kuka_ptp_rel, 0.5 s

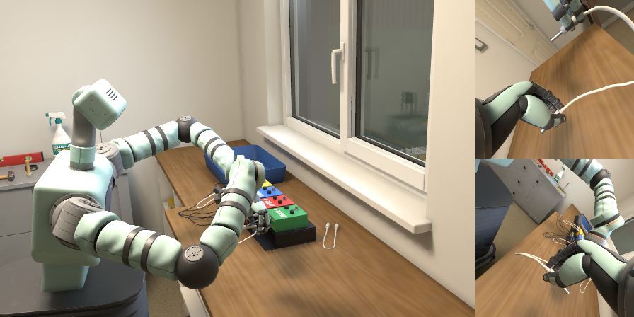R joints 74 51 -38 105 133 -99 1, 467 -81 228, -1 0 -100, -10 100 0, 6, tips 12 28 105, 20 46 106, 4 49 106. L joints 104 54 -92 103 96 -45 35, 543 36 155, 1 -1 -100, -60 80 -1, 7, tips 13 -29 104, 20 -46 105, 5 -50 105. Torso joints 185. Base. Camera 330 -1361 804, 11 95 -29, 99 -13 -5

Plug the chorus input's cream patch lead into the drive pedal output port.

R: PTP_REL {A1 0.59, A2 -0.58, A3 -0.48, A4 -0.25, A5 -0.34, A6 -0.03, A7 0.50}
R: GRIP(0.0)
L: PTP_REL {A1 -0.35, A2 0.67, A3 0.11, A4 0.26, A5 0.16, A6 0.36, A7 -0.69}
L: GRIP(0.0)
SET_base({forward 1.1, left 16.1, turn_left 0.42})
